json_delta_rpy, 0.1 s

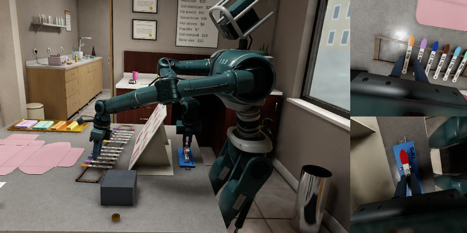R 244 6 76, -1 -28 -96, -100 0 1, 12. L 636 134 73, 19 -3 -98, -10 -100 1, 28. Base. Camera 375 1177 547, -6 -96 -28, -100 4 5

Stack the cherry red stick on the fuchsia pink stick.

{"right": {"position": {"x": -0.1, "y": 0.2, "z": -9.0}, "grip": 0.00}, "left": {"position": {"x": -0.1, "y": 0.2, "z": -9.8}}}
